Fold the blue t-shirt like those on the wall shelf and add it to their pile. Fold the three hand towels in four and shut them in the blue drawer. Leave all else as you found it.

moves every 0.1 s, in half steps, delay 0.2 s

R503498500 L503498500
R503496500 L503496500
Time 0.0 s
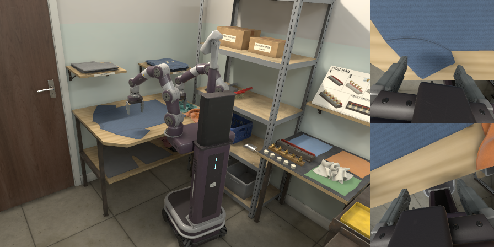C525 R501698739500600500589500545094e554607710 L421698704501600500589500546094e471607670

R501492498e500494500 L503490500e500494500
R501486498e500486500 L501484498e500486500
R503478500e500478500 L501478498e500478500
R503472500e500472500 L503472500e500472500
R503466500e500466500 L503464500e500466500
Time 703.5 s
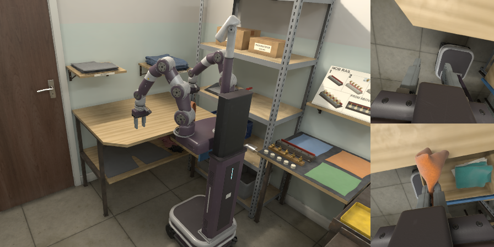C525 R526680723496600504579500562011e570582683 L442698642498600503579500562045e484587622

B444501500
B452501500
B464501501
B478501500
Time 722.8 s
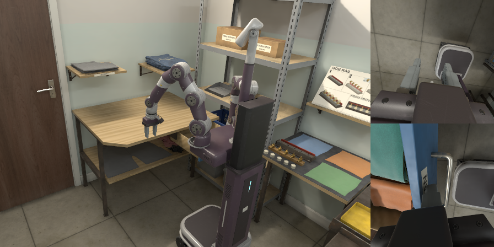C525 R589746697483596523572528437000e599622682 L460699619498600503579500562045e501587599

R476498534505500503500
R473498535507500505500
R473498535507500505500
R474496533507500505500
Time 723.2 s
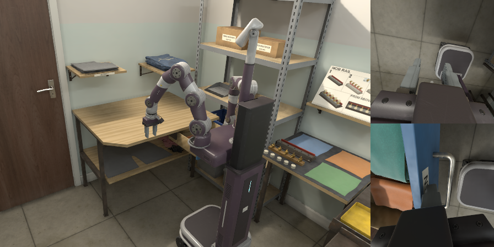C525 R583747703480595526571532438000e596623683 L460699619498600503579500562045e501587599

R476496534507500505500
R476496534507498505500
R474498533505500503500
R474498533505500503500
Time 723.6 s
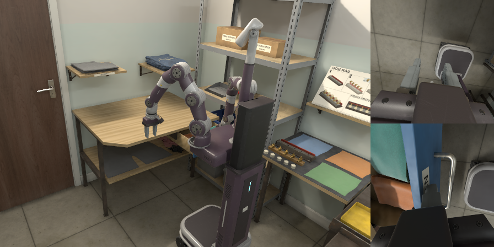C525 R578746710478593529571536439000e594624685 L460699619498600503579500562045e501587599

R474498533505500506500
R475498531
R477498533505500503500
R477498533505500503500
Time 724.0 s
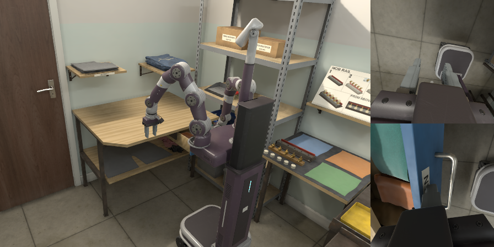C525 R572747717475592531569540440000e591626687 L460699619498600503579500562045e501587599

R475498531505500503500
R475496531505500503500
R474496533507500505500
R474496533507500505500
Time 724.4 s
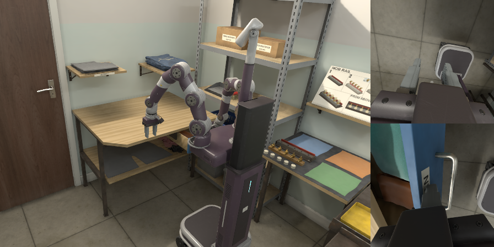C525 R567747724473590534569543441000e589627688 L460699619498600503579500562045e501587599

R475498531505498503500
R477498533505498503500
R477498533505500503500
R476498530505500503500
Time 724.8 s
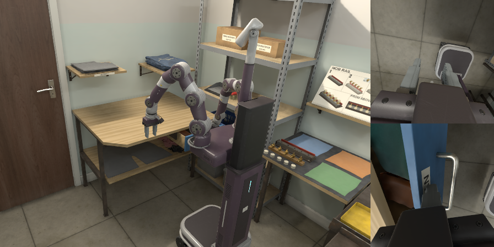C525 R562747731471588537568546443000e587630690 L460699619498600503579500562045e501587599

R477496528505500503500
R480496525
R484496523503500502500
R486498520503500502500
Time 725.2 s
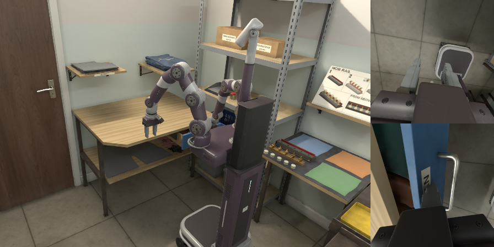C525 R557747737470587539567549444000e584632692 L460699619498600503579500562045e501587599

R486498520
R486498520503500502500
R485498521
R486498520
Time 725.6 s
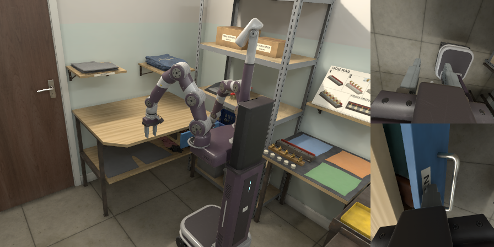C525 R553747742469586540566550444000e583633693 L460699619498600503579500562045e501587599

R484496518502500501500
R488496513
R492496511503500502500
hold
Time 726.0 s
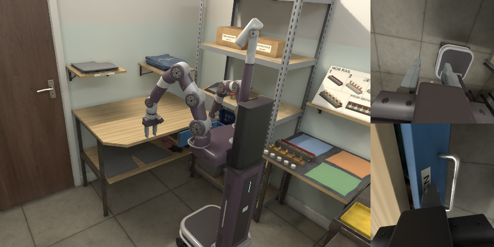C525 R550747745468586541566551445000e582634695 L460699619498600503579500562045e501587599

hold
R500498500
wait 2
R498498503
R495498507503498502500
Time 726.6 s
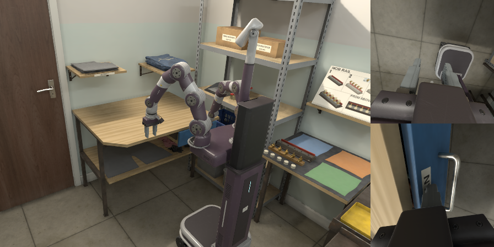C525 R550746746468585542565552445000e581635695 L460699619498600503579500562045e501587599

R493500510
R494500508502500504500
R494500508502500504500
R495500507503500502500
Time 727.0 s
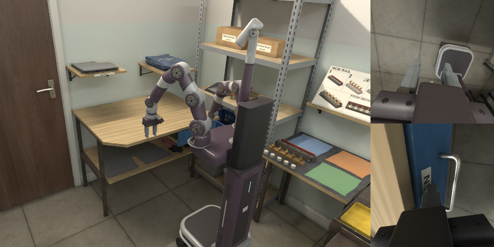C525 R548746748466584543565554446000e581636696 L460699619498600503579500562045e501587599

R494500508503500502500
R494500508503500502500
hold
hold
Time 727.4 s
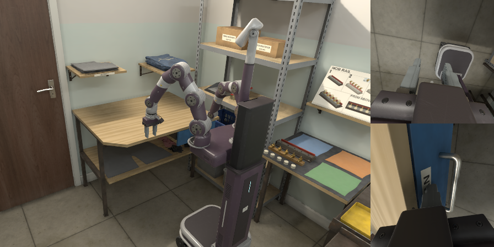C525 R547747750465582545564556447000e581637696 L460699619498600503579500562045e501587599

R500500500
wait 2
R499500502
R498500503
R495500507
R494500508
hold
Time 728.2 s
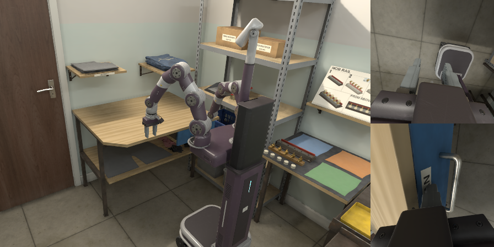C525 R547747750465582545564556447000e581637696 L460699619498600503579500562045e501587599

hold
R502494497e500492503 L499500502500500500504e498500499
R510488485502500501510 L500500500500500500510e503500500
R524482470502500501506 L501498498e503500500
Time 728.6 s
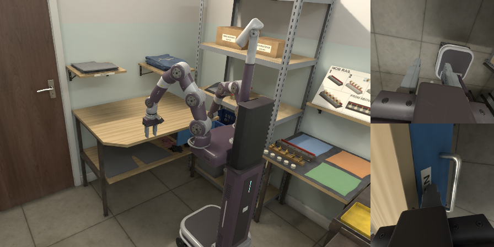C525 R547747750465582545564556447000e581637696 L460699619498600503579500562045e501587599

R531474460502498501506 L502496497500500500507e502500501
R534468456 Le500500503
R532464459497500498524 L503500500500500500507
R532462462
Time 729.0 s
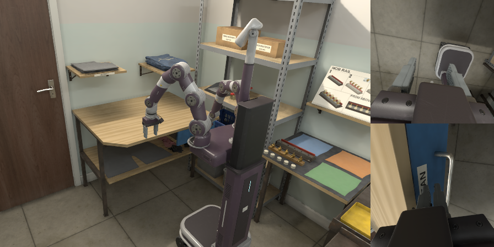C525 R551743744464582545564557448010e584630692 L459698619498600503579500562062e501587599

R531460463496500499529 L501498498500500500508
R530460462 L501498498
R530458462497500498518 L501498498502500501507
R531460460
